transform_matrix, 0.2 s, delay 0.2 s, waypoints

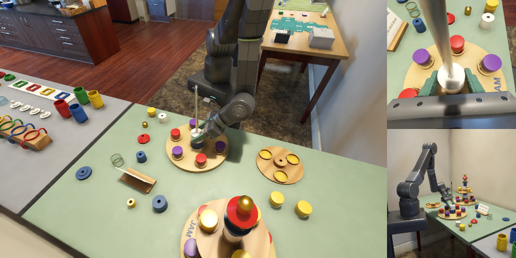R 424 165 78, 34 -59 -73, -86 -50 0, 52. Base. Camera 800 498 626, -51 -48 -72, -66 75 -3
matrix: 0.368 -0.865 0.341 0.424 -0.632 -0.502 -0.591 0.165 0.682 0.002 -0.731 0.078; gripper: 0.052
base: 0.000 0.000 0.000

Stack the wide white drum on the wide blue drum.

matrix: 0.368 -0.865 0.342 0.424 -0.632 -0.502 -0.589 0.165 0.682 0.000 -0.732 0.078; gripper: 0.064
